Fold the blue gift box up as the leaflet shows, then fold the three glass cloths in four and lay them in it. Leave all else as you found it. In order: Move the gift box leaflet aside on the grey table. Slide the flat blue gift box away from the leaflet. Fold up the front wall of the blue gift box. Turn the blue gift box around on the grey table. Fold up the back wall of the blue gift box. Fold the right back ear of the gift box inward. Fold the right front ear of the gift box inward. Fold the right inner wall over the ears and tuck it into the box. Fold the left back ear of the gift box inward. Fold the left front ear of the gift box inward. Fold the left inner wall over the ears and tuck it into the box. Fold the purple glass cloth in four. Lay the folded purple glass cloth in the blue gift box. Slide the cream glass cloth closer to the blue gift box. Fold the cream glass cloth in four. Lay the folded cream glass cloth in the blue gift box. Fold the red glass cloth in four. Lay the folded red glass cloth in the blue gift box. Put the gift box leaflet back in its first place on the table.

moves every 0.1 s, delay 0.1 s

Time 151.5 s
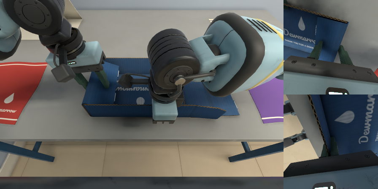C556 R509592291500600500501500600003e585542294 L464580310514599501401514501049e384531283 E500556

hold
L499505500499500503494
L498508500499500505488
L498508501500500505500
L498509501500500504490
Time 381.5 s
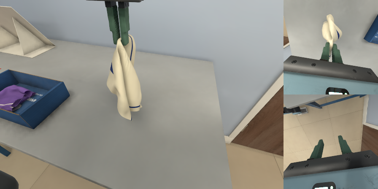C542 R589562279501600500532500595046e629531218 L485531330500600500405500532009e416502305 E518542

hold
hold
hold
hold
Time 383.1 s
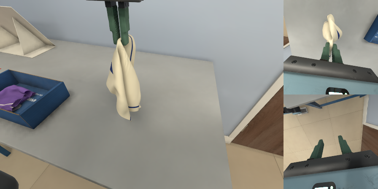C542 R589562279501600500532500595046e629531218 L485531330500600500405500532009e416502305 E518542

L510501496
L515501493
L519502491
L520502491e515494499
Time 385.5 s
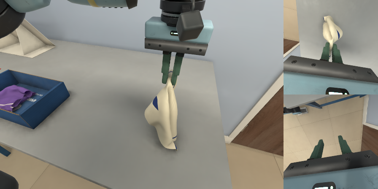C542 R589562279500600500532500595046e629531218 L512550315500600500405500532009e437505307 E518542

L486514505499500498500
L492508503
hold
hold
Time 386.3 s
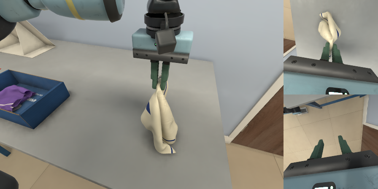C542 R589562279501600500532500595046e629531218 L508555317502600499405503532009e430508309 E518542

L487512504499500497500
L484515505499500497500
L485515505499500498500
L486515505499500498500
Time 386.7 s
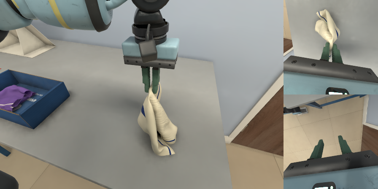C542 R589562279501600500532500595046e629531218 L502560318506600498405506532009e424511310 E518542

L485515505499500497500
L485515505499500497500e480507499
L485514506e480506498
L485513505500499498500
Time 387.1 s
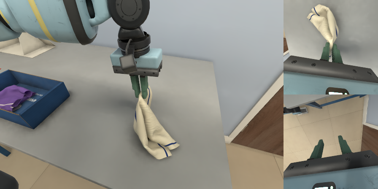C542 R589562279501600500532500595046e629531218 L496567321510599496406510532009e415516311 E518542

L485515505499500497500
L485515505499500497500
L485514505499500496500
L485514505499500496500
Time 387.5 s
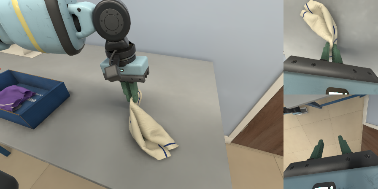C542 R589562279501600500532500595046e629531218 L489573323514599495406515532009e407520310 E518542

L485514505498500495500
L485513506498500495500
L485513505499500495500
L485513505499500496500
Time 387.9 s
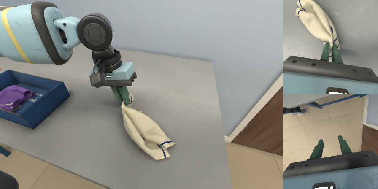C542 R589562279501600500532500595046e629531218 L483579325521597493408523531009e398527308 E518542

L485514505498500496500
L485514505498499495500
L485513505499499495500e482508491
L484512505499500495500
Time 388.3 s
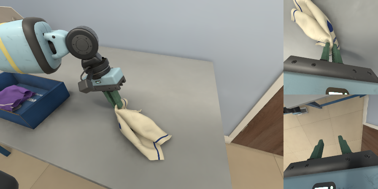C542 R589562279500600500532500595046e629531218 L476585327528595490409530530009e389532305 E518542

L484511505498501495500
L483510506498500494500
L483508506498500494500
L486506505499500496500
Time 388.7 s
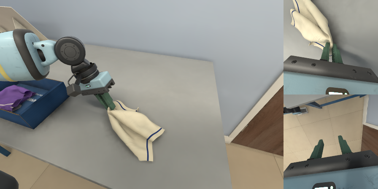C542 R589562279500600500532500595046e629531218 L469590330536592488412538529009e381536301 E518542

L490505503499500497500
L495502502
hold
hold
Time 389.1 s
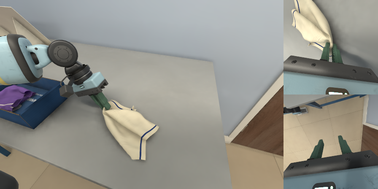C542 R589562279501600500532500595046e629531218 L465591331540591486414542529009e377539298 E518542

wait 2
L500500500500500500510
hold
L500499500
hold
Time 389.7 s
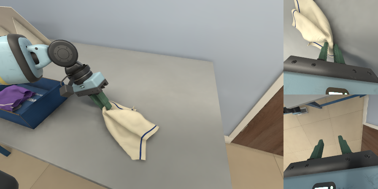C542 R589562279501600500532500595046e629531218 L465591331540591486414542529019e377539298 E518542

L500499500500500500512
L500498500
L500497500500500500510
L500496500
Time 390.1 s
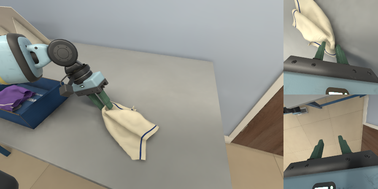C542 R589562279501600500532500595046e629531218 L465591331540591486414542529031e377539298 E518542

L500496500
hold
hold
hold
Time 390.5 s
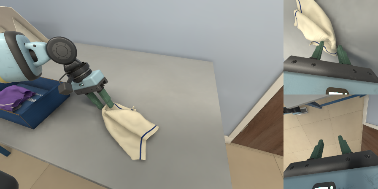C542 R589562279501600500532500595046e629531218 L465589331540591486414542529041e377538298 E518542

R493501503500496500500 L500498500500500501500
R484501506500492500500 L498495500501500502500
R475502510500488500500e492491517 L496492501501500503500
R470503512500486500500e490489520 L495490501501500503500
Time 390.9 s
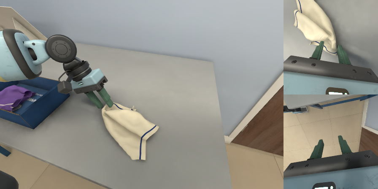C542 R584562281500600500524500597046e628531221 L464588331538592487413540529041e378538298 E518542

R469503512500485500500e488492524 L496489500501500504500e500491501
R469503512500484500500e487496525 L495489500501500504500
R468503513500484500500e485498527 L496489499501499504500
R468503513500485500497e485498525 L495491498501499504500
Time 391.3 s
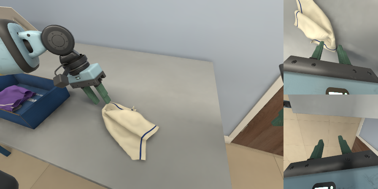C542 R570564286501600500501500600046e623528231 L462583331533594489411535530041e378535298 E518542

R468502513500485501497 L495490498502499505500
R469502512500484500500 L494490497502498505500
R468503512500484500500 L494491495501498505500
R468503513500484500500 L494492494501498505500
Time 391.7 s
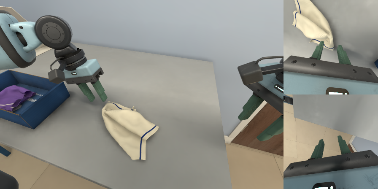C542 R556565292501600500477500597043e615527243 L460579330526596492408528528041e378532298 E518542

R469503513500485500500 L495492493501498505500
R468503512500485500500 L495492492501498505500
R468503512500484500500e477499520 L495493492501498505500
R468504512500484500500e475497519 L494494492501497505500
